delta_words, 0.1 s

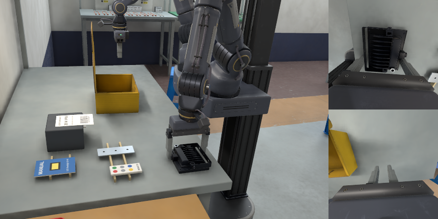R -197 384 1474, 0 100 0, -20 0 98, 24. L 99 506 807, 1 100 1, -96 1 -27, 100. Base. Camera 523, 2 41 91, 100 -6 0

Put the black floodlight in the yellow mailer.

R right 0 L up 2 close 10 B500500500
